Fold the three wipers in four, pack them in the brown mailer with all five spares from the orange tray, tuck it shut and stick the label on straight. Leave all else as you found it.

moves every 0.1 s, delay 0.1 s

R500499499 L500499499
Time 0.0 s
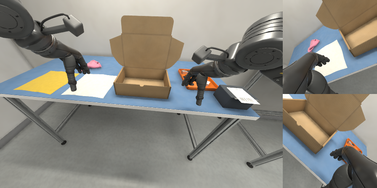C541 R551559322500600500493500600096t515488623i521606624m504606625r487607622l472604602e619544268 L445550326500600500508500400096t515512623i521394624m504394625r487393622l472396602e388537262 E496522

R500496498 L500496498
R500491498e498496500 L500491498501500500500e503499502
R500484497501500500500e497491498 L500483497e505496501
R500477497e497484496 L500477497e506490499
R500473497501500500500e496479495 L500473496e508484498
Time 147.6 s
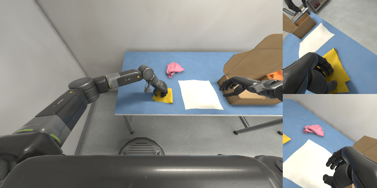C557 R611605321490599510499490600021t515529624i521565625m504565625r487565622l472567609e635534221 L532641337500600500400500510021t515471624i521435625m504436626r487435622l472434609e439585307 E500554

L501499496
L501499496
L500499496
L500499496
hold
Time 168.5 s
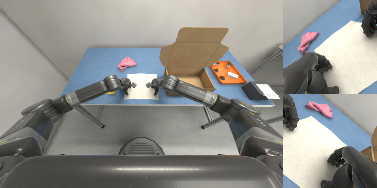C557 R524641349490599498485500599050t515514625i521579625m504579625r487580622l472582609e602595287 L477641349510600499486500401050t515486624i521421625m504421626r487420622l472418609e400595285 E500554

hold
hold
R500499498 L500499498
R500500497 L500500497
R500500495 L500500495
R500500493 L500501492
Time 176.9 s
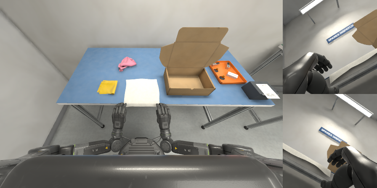C557 R528647316485526595500404526050t515514625i521579625m504579625r487580622l472582609e601619248 L473647317515527595500596473050t515486624i521421625m503421625r487420622l472418609e401619246 E500554

R500496512 L500497512
R500495511 L500495510500500500500
R500492507 L500491507
R500489502 L500489503
R500488499 L500488500
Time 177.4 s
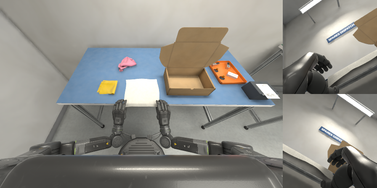C557 R528645321485526595500404527050t515514625i521579625m504579625r487580622l472582609e601618250 L473645322514527595500596473050t515486624i521421625m503421625r487420622l472418609e401619249 E500554

R500489499 L500489499
R500491499 L500491498
R500492499 L500493499
L500496499
R500498500 L500498500
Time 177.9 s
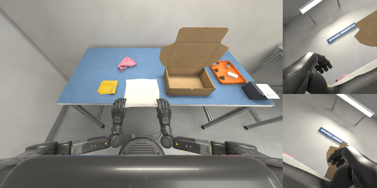C557 R528640321485526595500404527050t515514625i521579625m504579625r487580622l472582609e604617250 L473640321514527595500596473050t515486624i521421625m503421625r487420622l472418609e399617248 E500554

hold
hold
Rt500505500i500495500m500495500r500495500l500494500 L500500501t500495500i500505500m501505500r500505500l500506500
R500501501 L500501501
Rt500505500i500495500m500495500r500495500l500494500 Lt500495500i500505500m500505500r500506500l500506500
R500501501t500504500i500495500m500495500r500495500l500494500 L500501500t500496500i500505500m500505500r500506500l500506500
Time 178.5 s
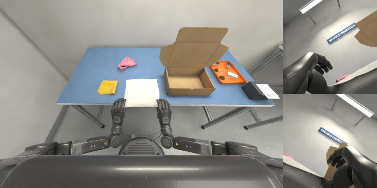C557 R528640321485526595500404526043t515517625i521576625m504576625r487576622l472577609e604617250 L473640321514527595500596473043t515482624i521424625m504425625r487424622l472423609e399617248 E500554

R500501500t500504500i500495500m500495500r500495500l500494500 L500501500t500496500i500505500m500505500r500506500l500506500
Rt500504500i500495500m500495500r500495500l500495500 Lt500496500i500505500m500505500r500506500l500505500
R499501500t500505500i500495500m500495500r500495500l500495500 L500501501t500496500i500505500m500505500r500506500l500505500
R499501500t500505500i500495500m500495500r500495500l500495500 L500501500t500496500i500505500m500505500r500506500l500505500
R500502500t500505500i500495500m500495500r500494500l501495500 L500502500t500496500i500505500m500505500r500506500l500505500
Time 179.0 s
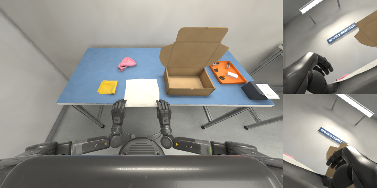C557 R528640320485526595500404526028t515524625i521567625m504567625r487568622l472568609e603617250 L473641321514527595500596473028t515476624i521433625m504433625r487434622l472432609e399617248 E500554

Rt500505500i500495500m500495500r500494500l501495500 Lt500496500i500505500m500505500r500506500l500505500
R500501501t500505500i500495500m500495500r500494500l500495500 L500501501t500496500i500505500m500505500r500506500l500505500
R500501501t500505500i500495500m500495500r500494500l500495500 L500501501t500495500i500505500m500505500r500506500l500505500
Rt500506500i500495500m500495500r500494500l500495500 Lt500495500i500505500m500505500r500506500l501505500
R500501500t500506500i500494500m500494500r500494500l500495500 L500501500t500495500i500506500m500505500r500506499l501505500
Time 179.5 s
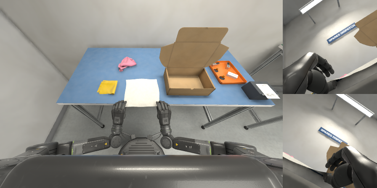C557 R528641320485526595500404526013t515532625i521560626m504559626r487558622l472560609e603617250 L473642321514527595500596473014t515470624i521440626m504441625r487444622l472440609e399618248 E500554

R500501500t500506500i500494500m500494500r500494500l500495500 L500501500t500495500i500506500m500505500r500506499l500505500
Rt500506500i500494500m500494500r500494500l500495500 Lt500495500i500506500m500505500r500506500l500505500
R500501501t500506500i500494500m500494500r500494500l500495500 L500501501t500495500i500506499m500505500l500505500
Rt500506500i500494499m500494500r500495499l500495500 L500501501t500495500i500506499m500505500l500505500
R500501500t500507499i500494498m500495499 L500501500t500495500i500505499m500505500
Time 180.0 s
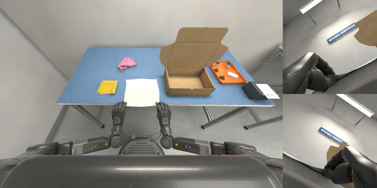C557 R528642320485526595500404526000t515539625i522553626m504550626r487549622l472552609e603618250 L473642321514527595500596473000t515463625i521449626m504449625r487452622l472448609e399618248 E500554

R500501500t500508499i499496499m500498499 L500501500t500494500m500504500
Rt502520492i498488495m501494496 Lt500492500
Rt504534482i497480491m501490494 Lt500493499i500503499m500501499
Rt507547473i496472486m502485492 Lt502479492i498512496m500506497
Rt507545474 Lt504463482i497522490m501511494
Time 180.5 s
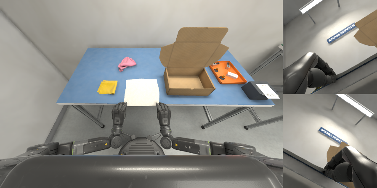C557 R528642320485526595500404526000t514543625i521551626m503548625r487547621l472549609e603618250 L473643321514527595500596473000t515461626i522448626m504451626r487452622l472451609e400618248 E500554

Lt506453472i496527485m502513492
Rt506541475
Lt507455474i496527486
Lt506457474
hold
